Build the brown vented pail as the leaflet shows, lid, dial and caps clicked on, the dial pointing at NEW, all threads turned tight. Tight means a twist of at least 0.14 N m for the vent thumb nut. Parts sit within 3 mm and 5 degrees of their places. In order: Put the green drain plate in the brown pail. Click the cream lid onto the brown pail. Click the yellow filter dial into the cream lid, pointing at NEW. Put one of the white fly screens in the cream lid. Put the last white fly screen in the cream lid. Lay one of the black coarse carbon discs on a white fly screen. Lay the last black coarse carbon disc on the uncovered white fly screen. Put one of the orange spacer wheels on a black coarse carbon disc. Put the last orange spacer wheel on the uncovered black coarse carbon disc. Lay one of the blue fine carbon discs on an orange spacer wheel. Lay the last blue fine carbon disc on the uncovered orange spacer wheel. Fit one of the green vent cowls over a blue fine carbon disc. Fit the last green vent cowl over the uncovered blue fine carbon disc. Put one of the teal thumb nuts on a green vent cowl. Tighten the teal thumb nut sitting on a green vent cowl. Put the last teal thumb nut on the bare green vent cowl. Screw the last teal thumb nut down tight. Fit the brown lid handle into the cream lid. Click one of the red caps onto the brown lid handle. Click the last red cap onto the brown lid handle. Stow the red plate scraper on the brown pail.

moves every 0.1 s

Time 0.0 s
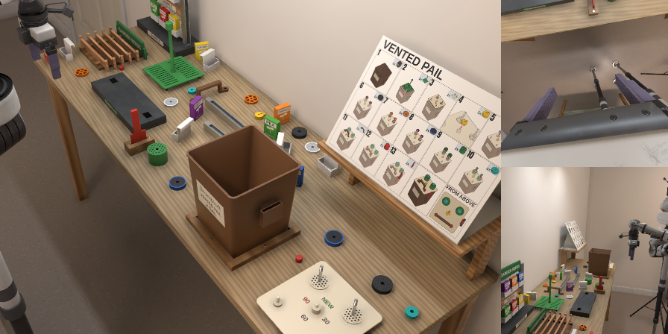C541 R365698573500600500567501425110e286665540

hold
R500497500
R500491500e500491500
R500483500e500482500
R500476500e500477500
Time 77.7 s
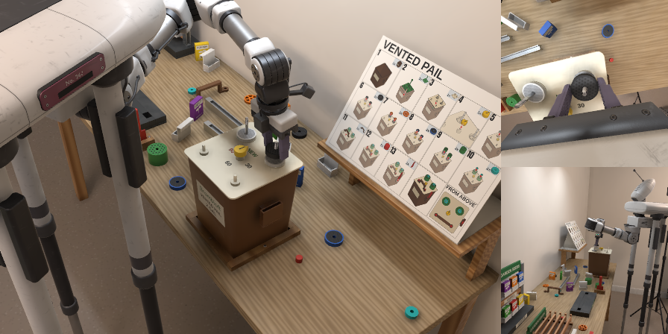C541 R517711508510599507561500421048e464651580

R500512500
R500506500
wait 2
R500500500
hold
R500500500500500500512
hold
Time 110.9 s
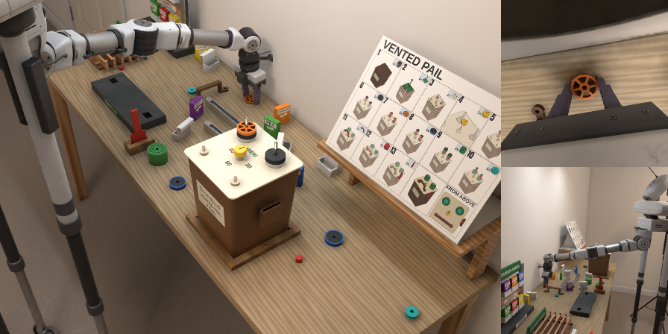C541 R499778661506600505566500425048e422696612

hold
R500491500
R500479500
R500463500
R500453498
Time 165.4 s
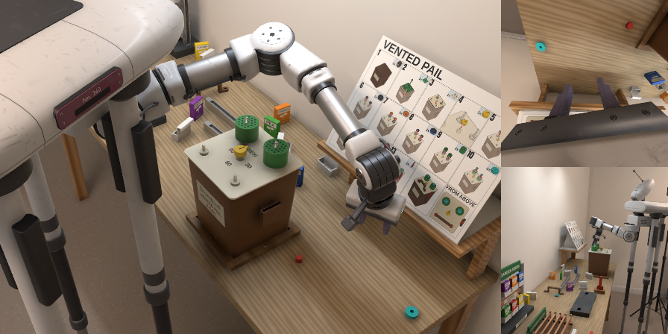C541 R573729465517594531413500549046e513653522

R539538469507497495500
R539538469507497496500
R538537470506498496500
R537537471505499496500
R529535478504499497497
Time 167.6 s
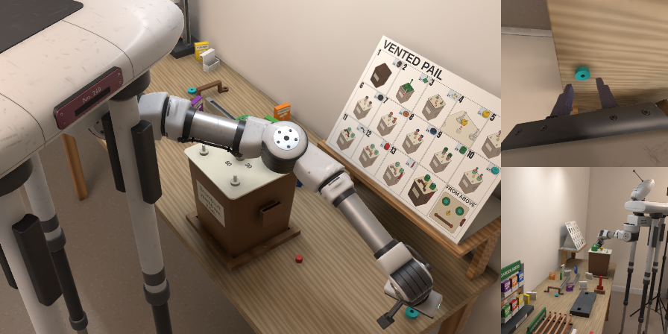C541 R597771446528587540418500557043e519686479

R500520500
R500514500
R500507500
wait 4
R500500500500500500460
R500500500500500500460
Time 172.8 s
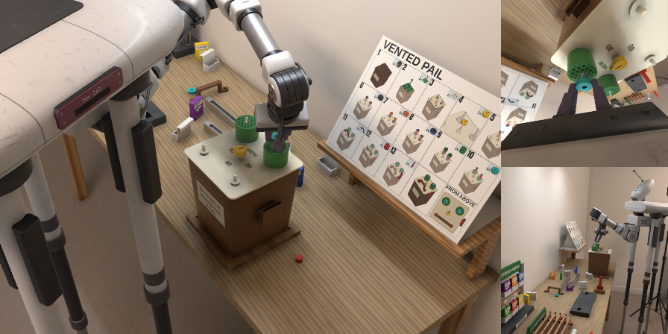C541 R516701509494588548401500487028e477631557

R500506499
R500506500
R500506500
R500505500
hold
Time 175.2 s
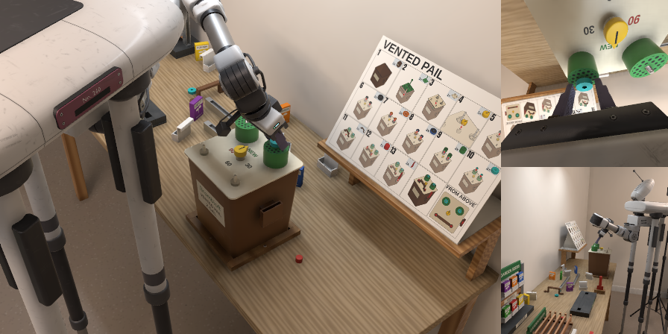C541 R517704508537588531437500577038e459641572

hold
hold
R500501500498497503500
R500502500493488508500
R500503500487480513500
R499503500482474515500
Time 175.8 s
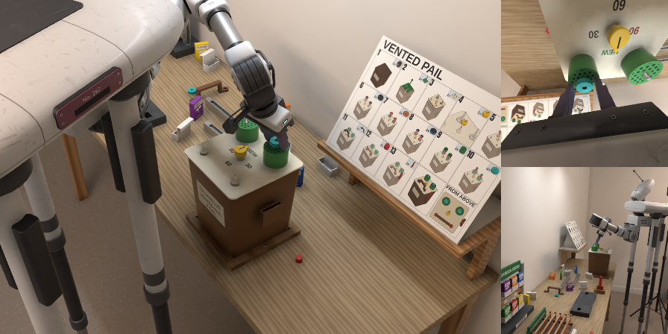C541 R517704508523594526425500566038e461643572

R498502499480473515500
R499501499482477511500
R500501499486484507462
R500500499493492503500
hold
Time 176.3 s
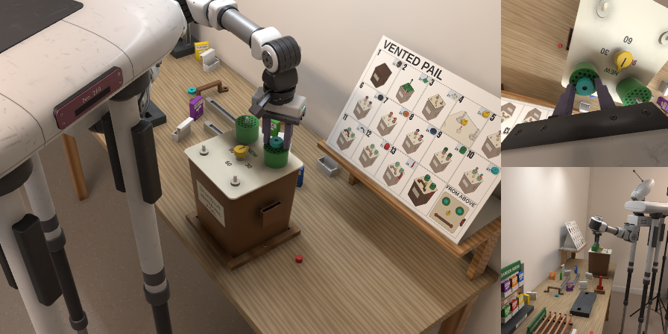C541 R516705508501600502407500536035e458651575

hold
R500500500500500500500
hold
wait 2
R500500500500517500500
R500500500500535500500e504515502
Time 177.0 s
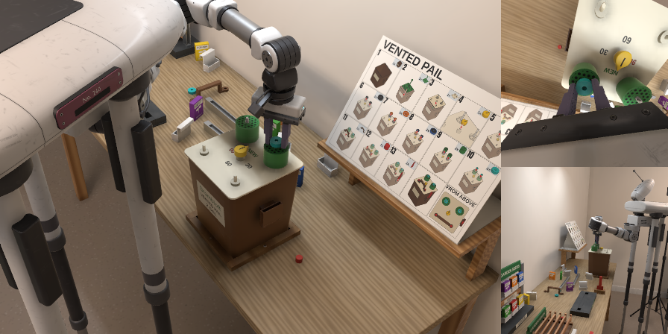C541 R516705508501600502410500544028e458651575

R500500500500547500500
R500500500500552500500
R500500500500554500500
R500500500500555500500
R500500500500555500500e499503501
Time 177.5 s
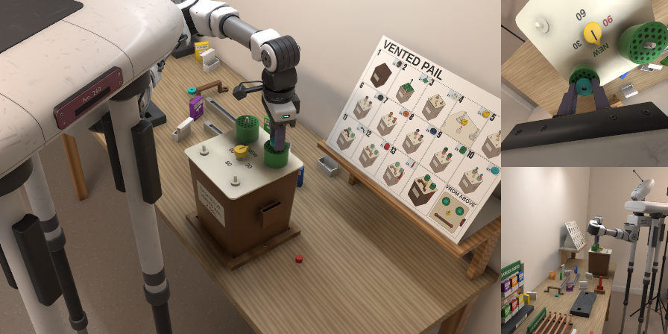C541 R516705508502600501483500599028e461661576

R500500500500555500500
R500500500500555500500e500505501
R500500500499555500500e497498501
R500500500499555500500
R499500500499555500500e500507501
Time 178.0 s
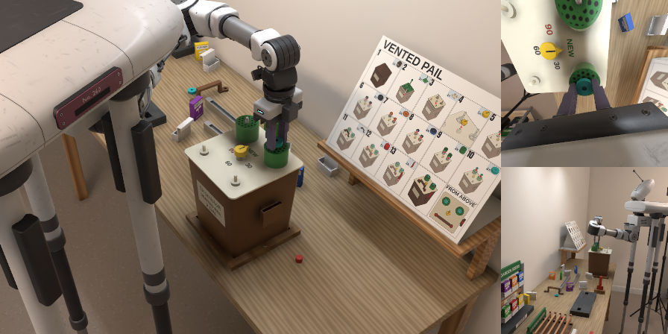C541 R516705507501600499576500566028e460661577

R500500500500555500500e499499501
R500500500500555500500
R500500500499555500500e500500500
R500500501499555500500e498495500
R500500501500555500500e501497499
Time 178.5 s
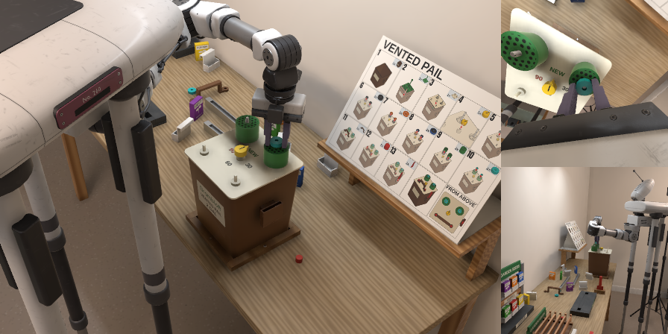C541 R516705507499600498595500470028e460661576

R500500501500555500500e500494499
R500500501500555500500
R500500500500555500500e501495499
R501500500500556500500e501494499
R501500500500556500500e503500499
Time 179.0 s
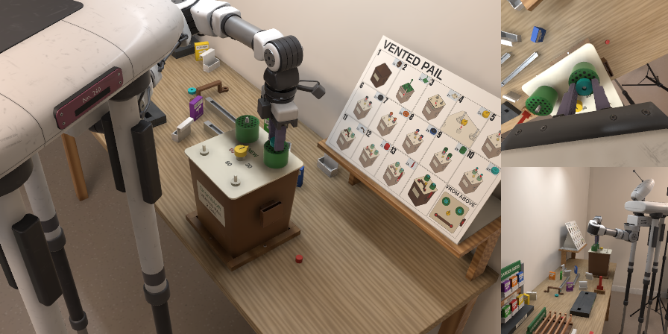C541 R516705508498600500523500403028e461659576

R501500500500555500500e500496500
R501500500500553500500
R501500500500546500500
R501500500499536500500
R501500500500520500500
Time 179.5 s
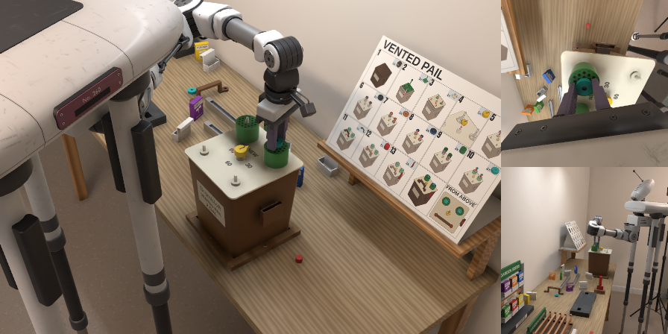C541 R516705508498600502440500420028e462662576

R500500499500507500500
hold
hold
R501500499500500500510
hold
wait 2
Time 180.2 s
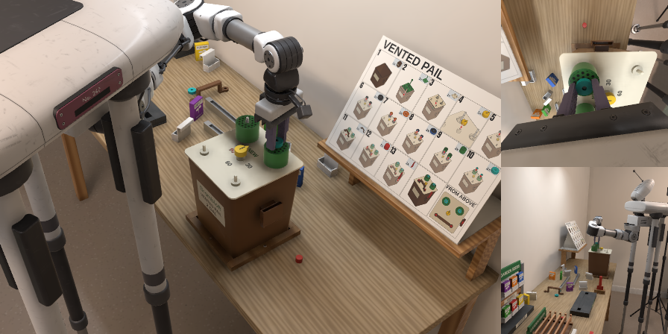C541 R516705508498600502434500424032e463662576

R500500500
hold
R499500500499491500500
R500500500499474500500
R500500500500459500500
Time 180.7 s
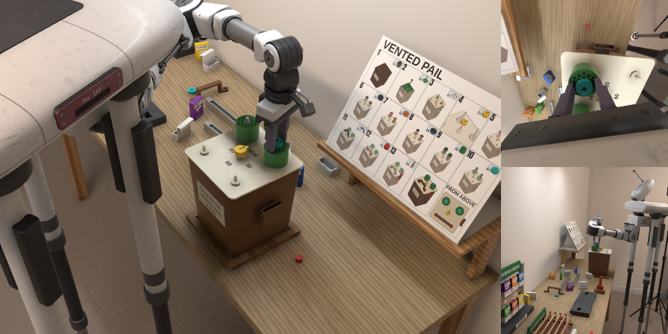C541 R516705508498600501449500414038e462661576

R500500500501450500500
R500500500500446500500
R500500500500444500500
R500500500500444500500
R500500500500444500500e492476496
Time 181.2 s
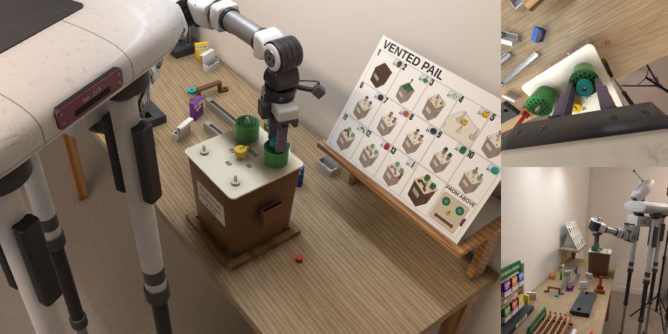C541 R516705508498600500544500410038e459652575

R500500499500445500500
R500500500500445500500
R500500500500444500500e496493499
R501499500501444500500e498496500
R501500500501444500500e501503501
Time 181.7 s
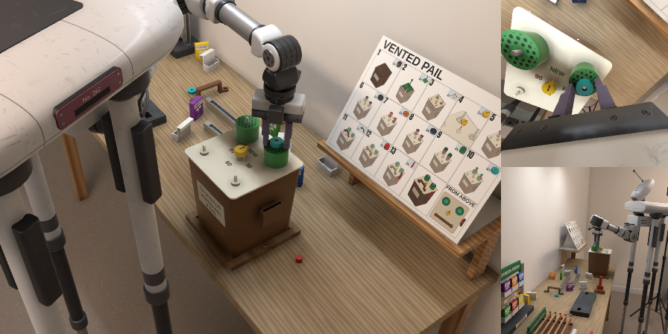C541 R516705508500600499600500492038e456644574

R500500500501444500500e499500501
R500500500500445500500e499498500
R500500500500445500500e499498500
R500500500500444500500e500501500
R500500500501444500500e502502500
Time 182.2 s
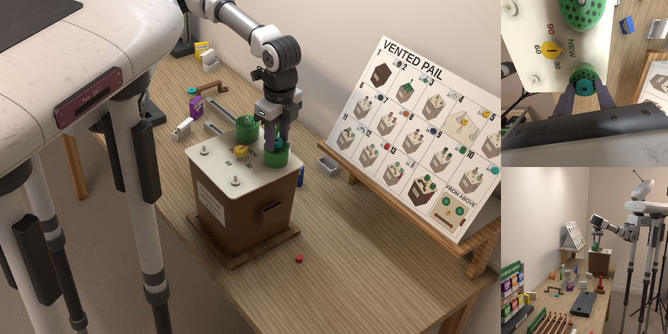C541 R516705508500600500558500582038e456643574

R500500500501444500500e502501500
R500500500500444500500e501501500
R500500500500444500500e499496499
R500500500500444501500e501500500
R500500500500449501500e500499500
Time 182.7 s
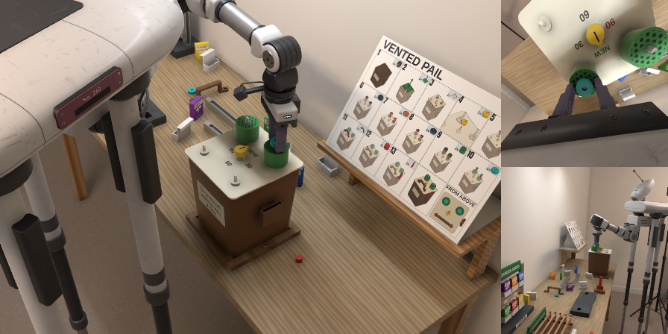C541 R516705508500600501459499591038e456643573

R500500500500458500500e498495499
R500500500500472500462e499499500
R500500500500488500500
hold
R500500500500500500500
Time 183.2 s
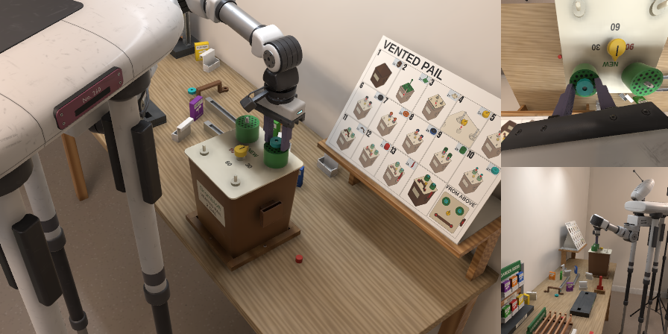C541 R516705508499600500424499565035e456643573

hold
hold
hold
hold
R500500500500517500500
R500500500500536500500
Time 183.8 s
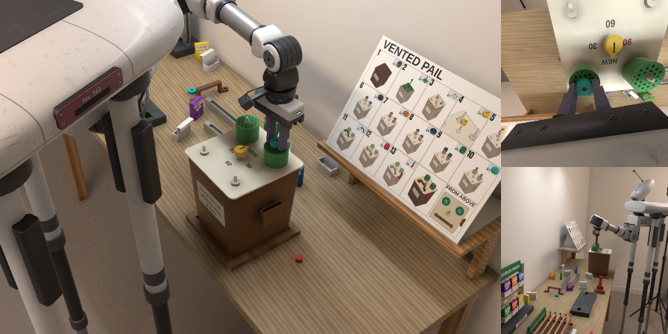C541 R516705508499600500437499577028e456644574

R500500500500547500500
R500500500500552500500e506522505
R500500500500555500500
R500500500500556500500
R500500500500556500500
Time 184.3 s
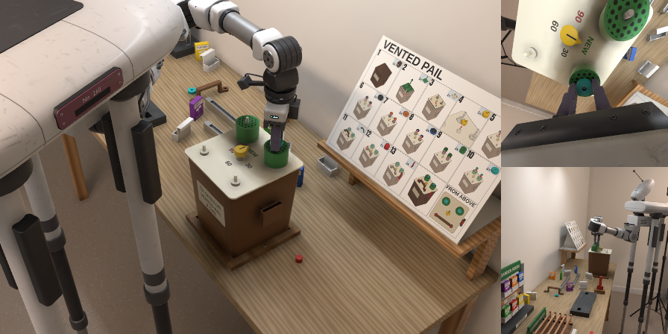C541 R516705508500600501530499595028e459654576

R500500500500556500500
R500500500499556500500
R500500500499556500500e500506501
R500500500500556500500
R500500500500555500500e500504501
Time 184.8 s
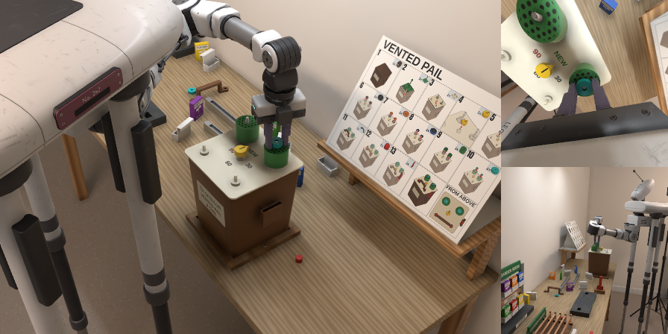C541 R516705508500600501597500523028e461660576

R500500500499555500500e497495500
R500500500499556500500
R500500501500556500500e501505500
R500500500500556500500e499498500
R500500500499556500500
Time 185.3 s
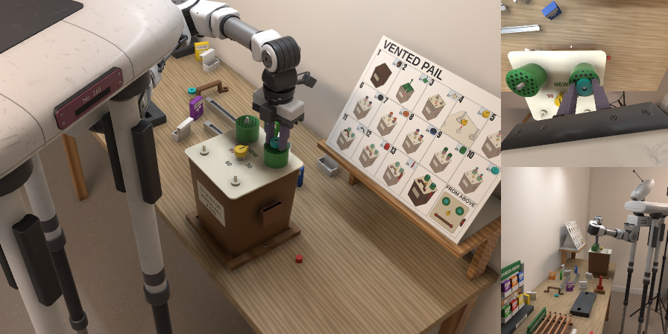C541 R516705508501600500569500428028e461660576

R501500500500556500500e500499500
R501500500500556500500e499495500
R500500500499555500500
R501500500500555500500
R501500500500555500500
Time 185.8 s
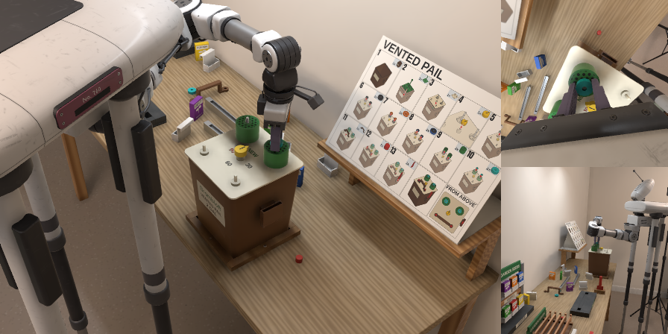C541 R516706508500600500473500404028e461663576

R500500500499547500500
R500500500500536500500
R500500500500520500500
R500500499499507500500
hold
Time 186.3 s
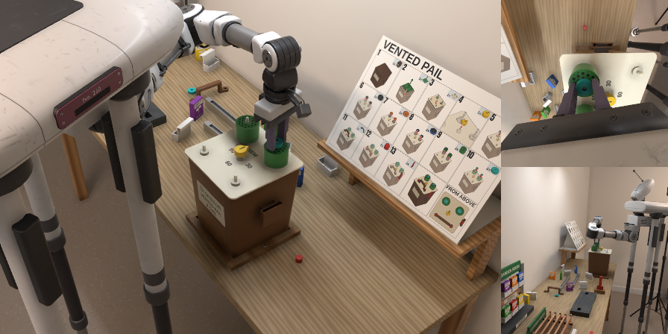C541 R516706508500600500435500424028e463668576

hold
R500500500500500500510
hold
hold
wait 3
R500500500500497500500
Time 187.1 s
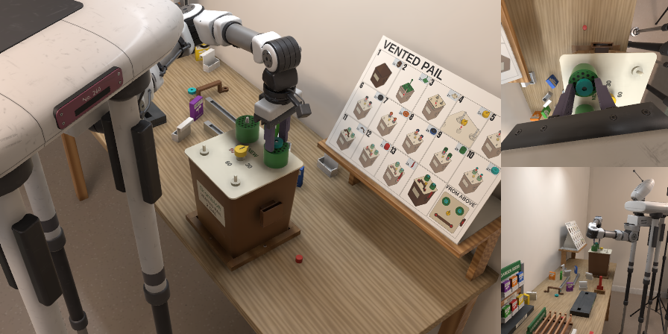C541 R516706508500600500435500424038e463668576

R500500500500483500500
R500500500500466500500e493477500
R500500500500454500500e490465499
R500499500500447500500
R500499500500445500500
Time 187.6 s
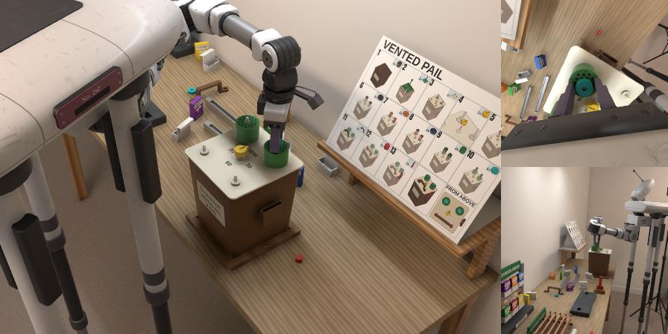C541 R516705508500600500493500400038e459656576

R501500500500445500500
R500500500500444500500e496486498
R500500500500444500500
R500500500500444500500
R500500500500444500500
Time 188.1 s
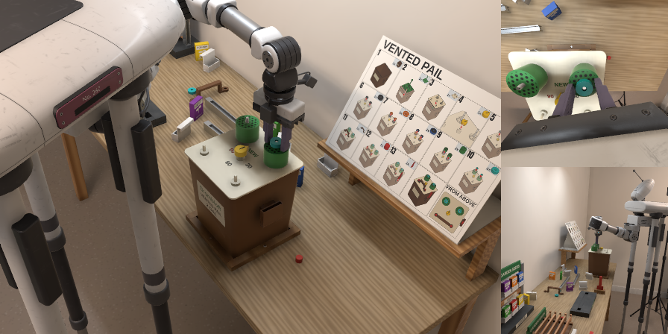C541 R516706508500600501582500443038e457647574

R500500500499444500500e494486497
R500500500500445500500e496490498
R500500500500445500500e500502501
R500500500500444500500e501501500
R500500500500444500500e502505501
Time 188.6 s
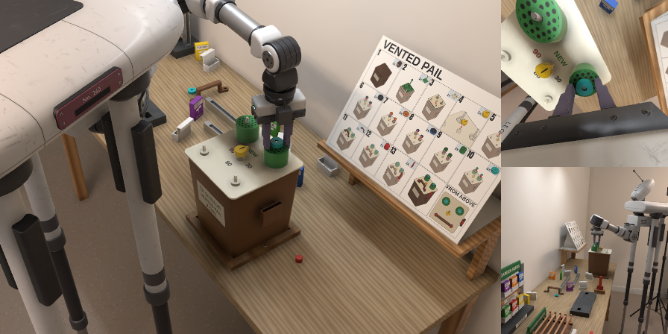C541 R516706508500600500591500542038e456643573

R500500500500444500500e500500500
R500500500500445500500e500500500
R500500500500444500500e500499499
R500500500500444500500e501502500
R500500500500444500500e500501500
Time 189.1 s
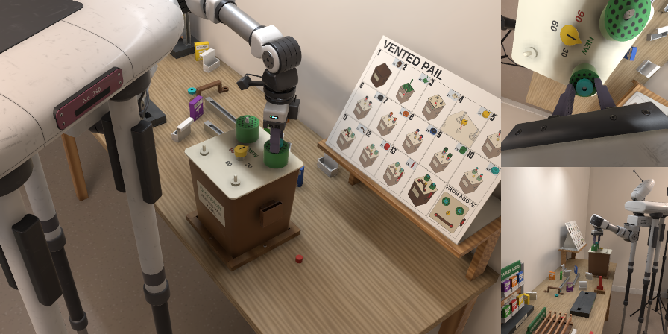C541 R516706508500600500510500600038e456644573

R500500500500445500500e499496499
R500500500500446500500e501501500
R500500500500453500500
R500500500500464500462e500500500
R500500500500480500500
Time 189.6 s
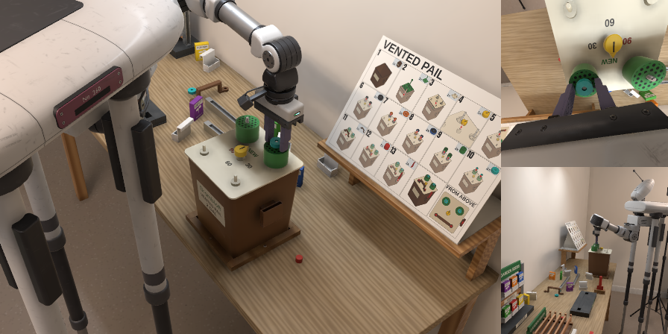C541 R516706508500600500428500570038e456643573

R500500500500493500500
hold
hold
hold
hold
hold
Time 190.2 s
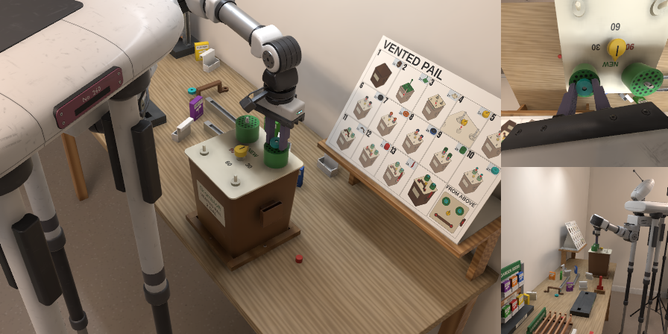C541 R516706508500600500424500565028e456643573

R500500500500518500500e503510502
R500500500500536500500
R500500500500547500500
R500500500500552500500
R500500500500555500500e506522504
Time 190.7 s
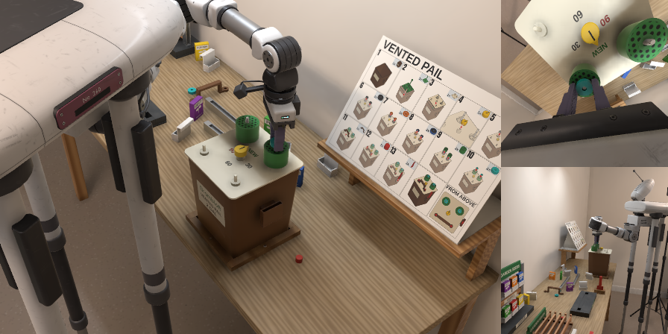C541 R516706508500600500488500599028e458650575

R500500500500556500500
R500500500500556500500
R500500500500556500500
R500500500500556500500
R500500500500555500500e501503500
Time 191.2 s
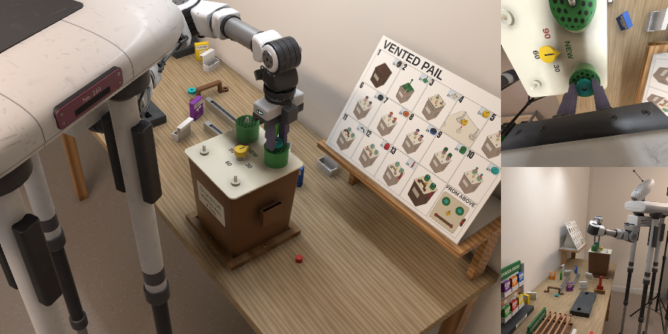C541 R516706508500600501580500560028e461661576

R500500500500555500500
R500500500500556500500e500504501
R500500500499556500500e498496500
R500500500499556500500
R500500500500556500500e502506500
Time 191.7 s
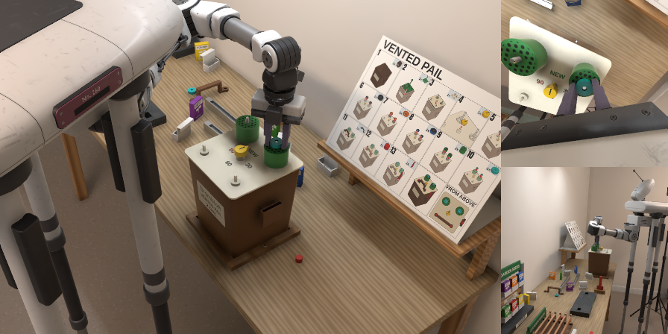C541 R516706508500600500592500462028e461661576

R500500500500556500500e499498500
R500500500499556500500
R500500500500556500500e499497500
R500500500500556500500e499496500
R500500500499556500500
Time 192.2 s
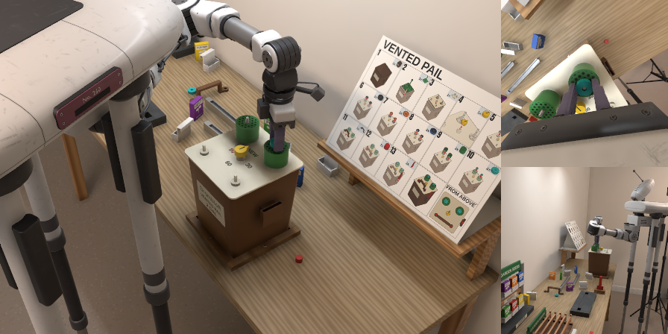C541 R516706508500600500514500401028e461660576

R500500500500556500500e500503501
R500500500500554500500e499496500
R500500500499546500500
R500500500500536500500
R500500500500521500500
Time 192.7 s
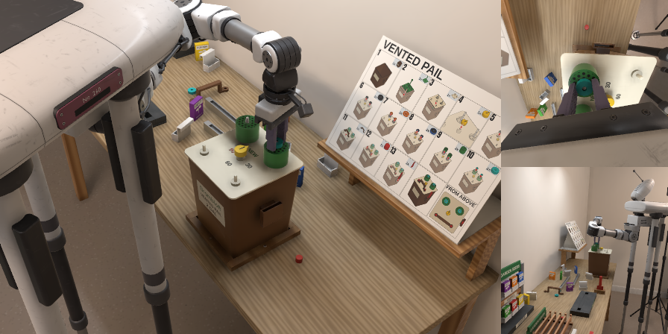C541 R516706508500600500437500423028e461663576

hold
hold
hold
R500500500500500500510
hold
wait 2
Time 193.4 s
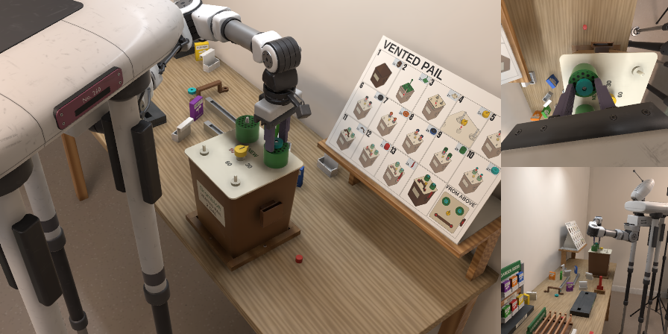C541 R516706508500600500435500424038e462663576

hold
hold
R500500500499491500500
R500500500500475500500
R500500500500460500500
R500500499500451500500
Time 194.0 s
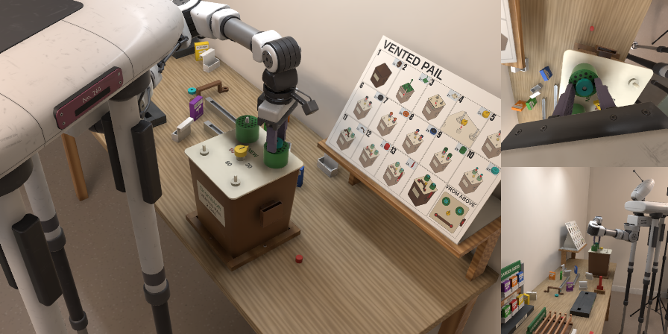C541 R516706508500600500463500407038e461661576

R500500500500447500500e494479498
R500500500500446500500
R500500500500446500500
R500500500499446500500
R501499500499446500500
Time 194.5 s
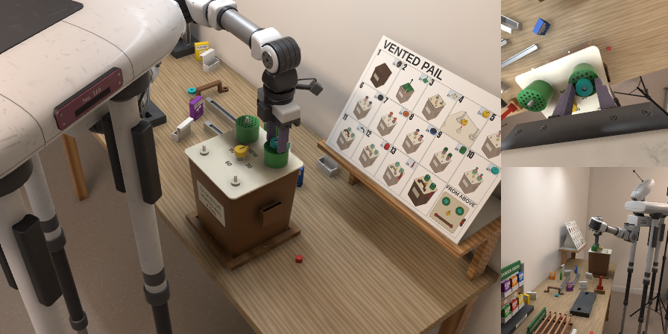C541 R516706508500600500558500419038e457650575

R500499500500445500500
R500500500500445500500e497485496
R500500500500446500500e500497499
R500500500500446500500
R500500500500446500500e500500500
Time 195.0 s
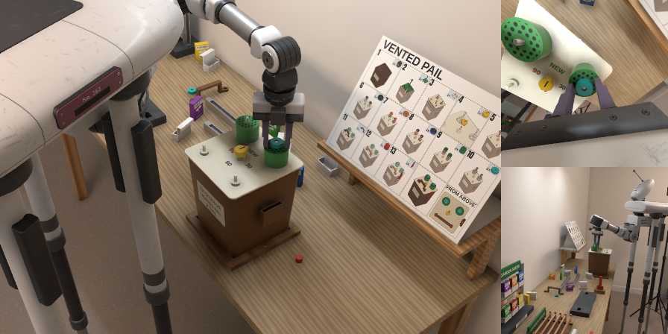C541 R516706508500600501600500506038e456643573

R500500500500446500500e500500500
R500500500500446500500e501504501
R500500501500445500500e500500500
R500500500500445500500e501503501
R500500500500446500500e501501500
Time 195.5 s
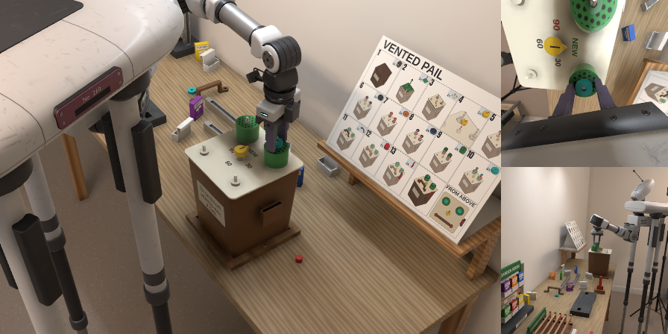C541 R516706508500600501547499588038e456644574

R500500500500446500500e500500500
R500500500500450500500e501502500
R500500500500459500500
R500500500500473500462
R500500500500488500500
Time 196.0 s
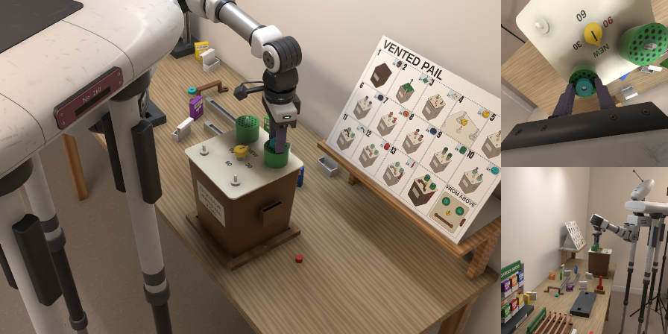C541 R516706508500600501470499595038e456642573

R500500500500497500500
hold
hold
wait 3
R500500500500517500500
R500500500500535500500
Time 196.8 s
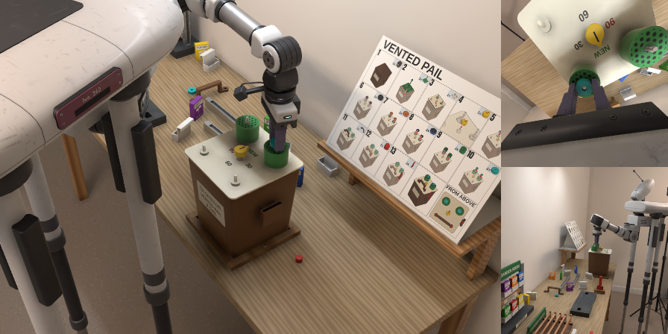C541 R516706508500600501476499597028e456643573

R500500500500547500500e506521505
R500500500500552500500
R500500500500555500500
R500500500500555500500
R500500500500555500500
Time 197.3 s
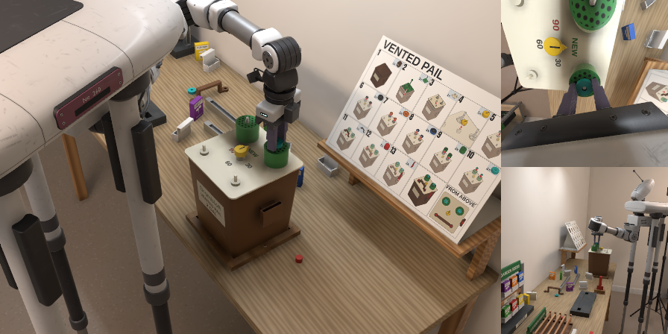C541 R516706508500600501565499576028e459654576

R500500500500555500500
R500500500500555500500
R500500500500555500500
R500500500500556500500e499504502
R500500500499554500500
